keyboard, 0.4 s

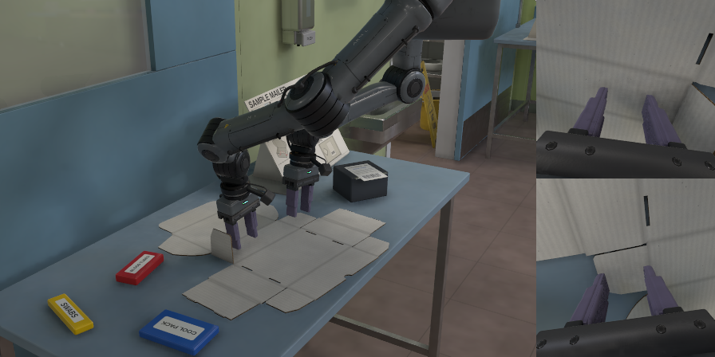R 66 691 1518, -8 99 -8, -65 -11 -75, 48. L -73 695 1366, 9 99 13, -66 16 -73, 48. Base. Camera 1574, -1 37 93, 100 2 0

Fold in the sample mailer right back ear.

R> d13 f9 w13 i1 q2 l1 L> f13
